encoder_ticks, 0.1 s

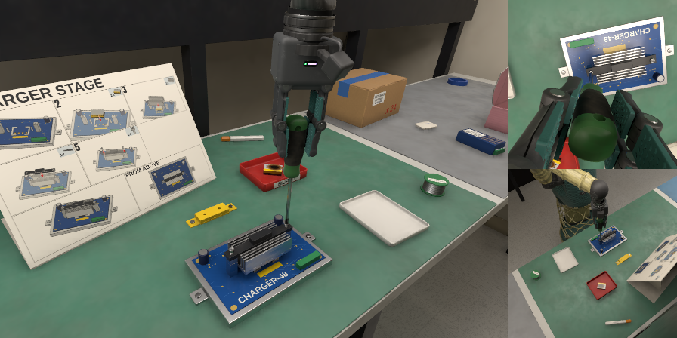R joints 153 16 37 90 -28 -77 52, 722 -68 235, 1 1 -100, 26 97 2, 31. Torso joints 470. Base. Camera 341 163 440, 79 -34 -51, -38 -92 3
3785,2227,2474,3068,1724,1175,2634,31,470,0,0,2048

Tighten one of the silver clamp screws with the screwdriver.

3819,2169,2394,3067,1804,1202,2911,22,469,0,0,2048
